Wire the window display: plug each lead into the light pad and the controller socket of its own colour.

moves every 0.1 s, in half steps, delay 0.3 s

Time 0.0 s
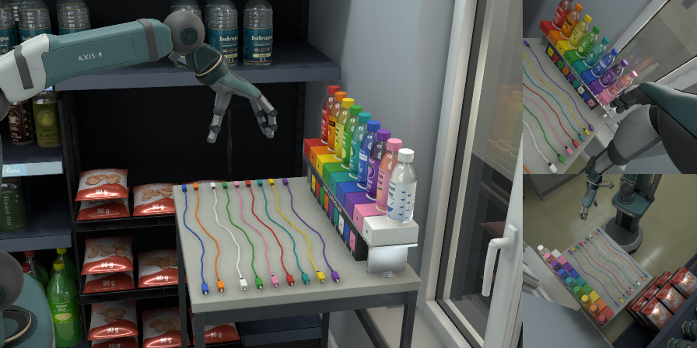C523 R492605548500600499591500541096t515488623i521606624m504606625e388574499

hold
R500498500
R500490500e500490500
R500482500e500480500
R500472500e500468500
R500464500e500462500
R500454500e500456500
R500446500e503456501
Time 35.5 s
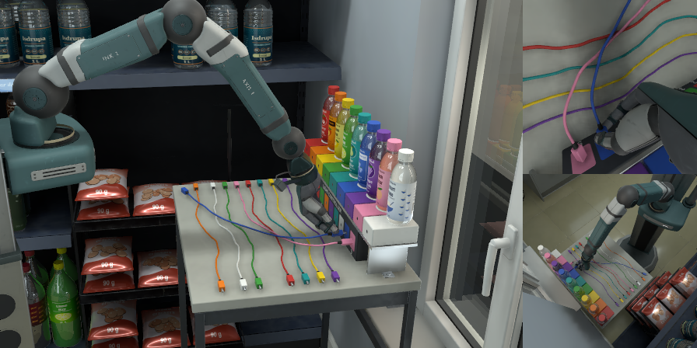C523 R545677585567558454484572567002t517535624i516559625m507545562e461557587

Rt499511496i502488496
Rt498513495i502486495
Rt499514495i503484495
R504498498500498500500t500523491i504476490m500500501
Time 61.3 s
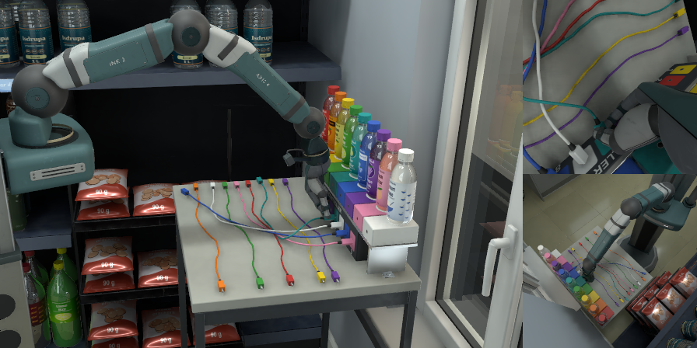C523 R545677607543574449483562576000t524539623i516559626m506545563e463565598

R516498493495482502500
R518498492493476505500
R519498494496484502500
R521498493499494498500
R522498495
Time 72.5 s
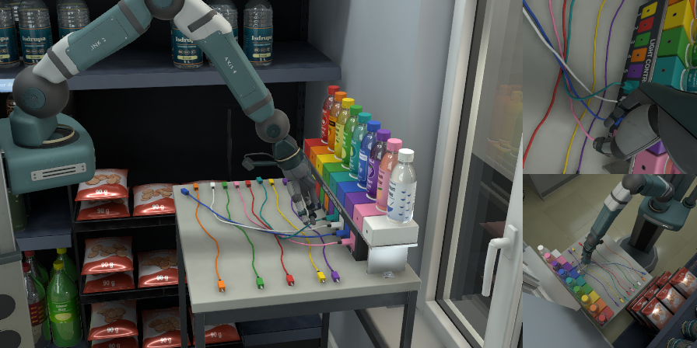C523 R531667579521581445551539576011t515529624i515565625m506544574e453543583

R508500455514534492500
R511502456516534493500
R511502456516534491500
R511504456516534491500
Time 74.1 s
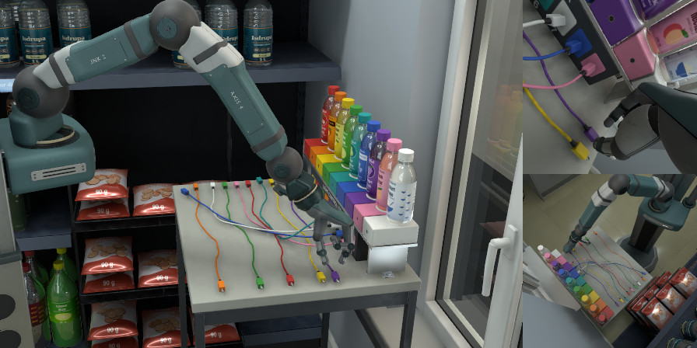C523 R543676551502596471598504521011t515529624i515565625m506544574e459556567

R505534502504504500500
R503542503
R501534502
R500520500500500500500
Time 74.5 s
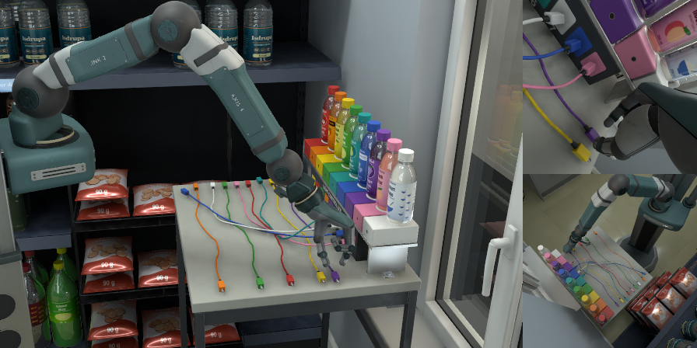C523 R543679551502596471598503519011t515529624i515565625m506544574e460557567

hold
R500502500
Rt500505500i501496500
hold
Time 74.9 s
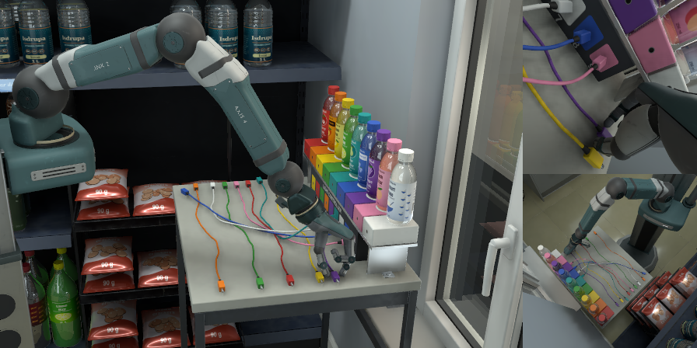C523 R544684551502596472598503519010t515529624i515564625m506544574e462562566

Rt500505500
Rt500505500i500495500
Rt500504500
Rt500505500i500495500
Rt500504498i501495498
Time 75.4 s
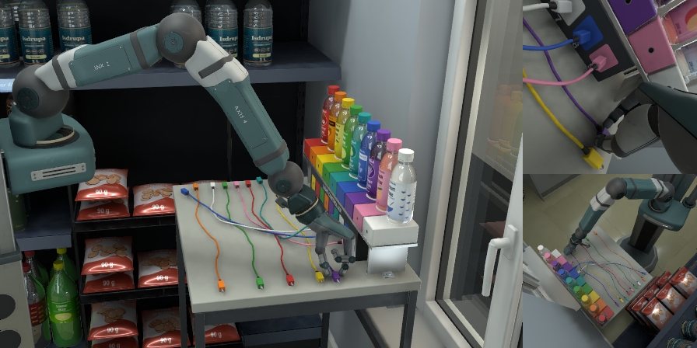C523 R544684551502596472598503518005t515533624i516561625m506544574e462562566

Rt501511496i502488496m500500497
Rt502518492i503482492
Rt502519493i503482493m500500497
R498498501t502519493i504481492m500500497
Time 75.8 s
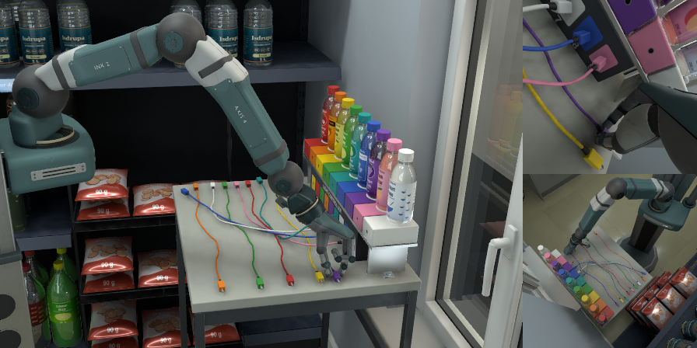C523 R544684551502596472598503519002t515535625i515560626m506544574e462562566

R495480504497494503500m500500497
R493456510492488508500t501516495i502484494m500500497
R486432517489480509500t501509497i499490496m500500497
R478424525486474513500t502507498i498492497m500500497
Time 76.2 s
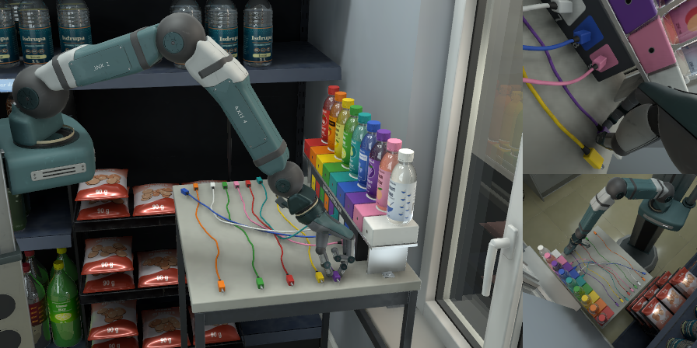C523 R544684551502596472598503519000t515536624i516558625m506544571e462562566

R471434534484468514500t503508498m500500497
R467452539484466514500t503511497i502490497m500500497
R462468543486466513500t501509498i501492498m500500497
R460474544486468513500t501509497
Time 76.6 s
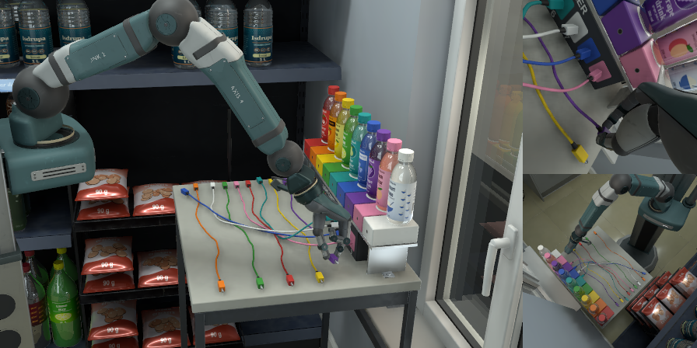C523 R541672554500594466595511531001t514536624i516559625m506544567e458552569

R457478547487466515500i501491497m500501498
R457480547487466515500
R457484547488466512500t501509497i502490496
R458486545488466512500
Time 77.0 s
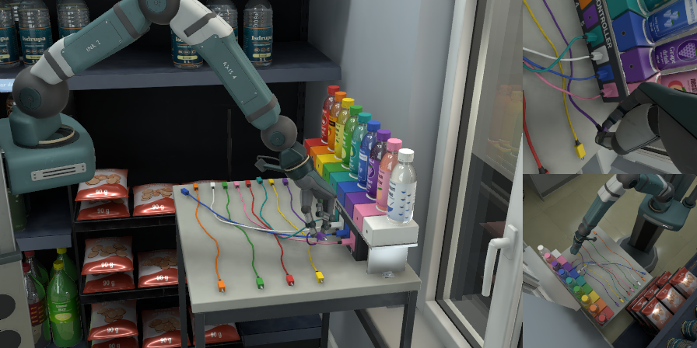C523 R533664562502590456583523550001t516536624i516559626m507544564e452543574

R458486545488464512500t501508497i502492497
R459486546488464512500i501492498
R462488547489464509500
R464490547489466509500
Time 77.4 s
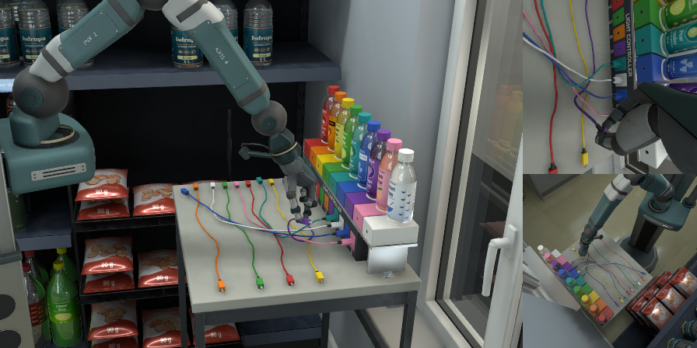C523 R525661571506586449566535566001t516536624i516559625m507545563e448537579

R468494547490466511500
R473498549490464511500
R479502551491464509500
R484506553491464509500
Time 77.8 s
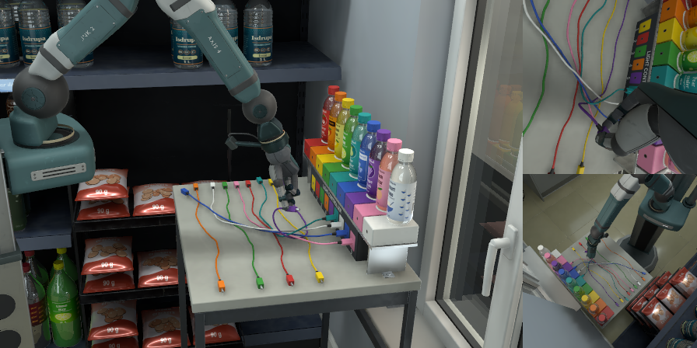C523 R517658580514582444545545577001t516536624i516560626m507545563e444533583

R495512557491464509500
R507522560491462509500i501490497
R527534567492464508500
R543544573492466508500t500508498i502489496
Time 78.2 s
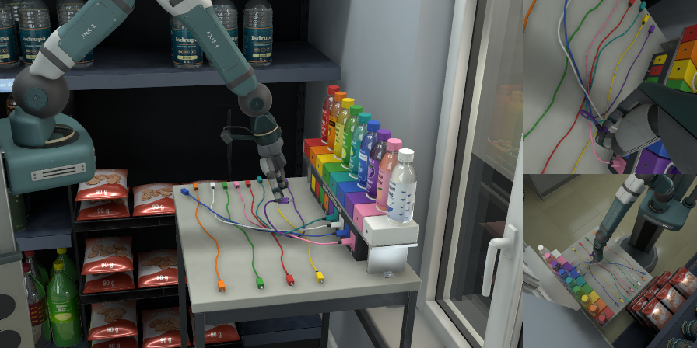C523 R513658590523579443521553582001t516536624i516560626m507545563e442532588

R550548570493470505500t500511497i502488495
R549544557495474504500t501513496i503486495
R543536542496482502500t502516495i503485495
R541530532498488501500t503518494i503484494
